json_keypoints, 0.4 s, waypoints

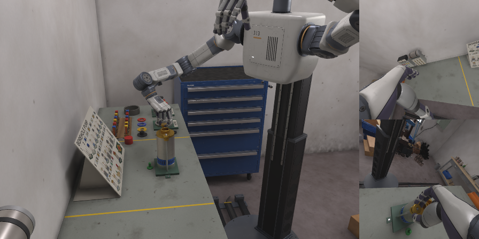R 432 -314 1009, 0 1 -100, -31 95 1, 22, tips 15 28 125, 24 65 126, 6 64 126, -10 40 66, -21 39 60. L 531 191 1496, 0 0 -100, -100 0 0, 96, tips 15 12 123, 21 -106 124, 4 -106 125, -13 -107 122, -28 -104 102. Base. Camera 1175 795 1589, -56 -74 -39, -80 61 -1
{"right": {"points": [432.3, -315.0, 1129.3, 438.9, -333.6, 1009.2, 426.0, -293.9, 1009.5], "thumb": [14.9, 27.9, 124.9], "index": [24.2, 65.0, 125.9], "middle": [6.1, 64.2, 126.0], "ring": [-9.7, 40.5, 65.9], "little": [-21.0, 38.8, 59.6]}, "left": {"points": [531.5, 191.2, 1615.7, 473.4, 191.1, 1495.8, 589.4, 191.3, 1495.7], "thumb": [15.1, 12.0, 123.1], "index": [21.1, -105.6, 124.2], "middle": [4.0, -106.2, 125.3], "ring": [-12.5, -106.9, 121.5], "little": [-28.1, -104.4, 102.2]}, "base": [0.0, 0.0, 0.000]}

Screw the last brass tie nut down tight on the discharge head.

{"right": {"points": [431.7, -314.4, 1129.3, 434.2, -326.3, 1009.3, 429.7, -301.7, 1009.4], "thumb": [15.7, 40.4, 121.4], "index": [23.1, 58.6, 123.9], "middle": [6.1, 59.1, 123.6], "ring": [-9.7, 40.5, 62.9], "little": [-21.0, 38.8, 57.6]}, "left": {"points": [530.4, 191.2, 1616.2, 472.5, 190.8, 1496.2, 588.5, 191.0, 1496.2]}, "base": [0.1, 0.0, 0.000]}
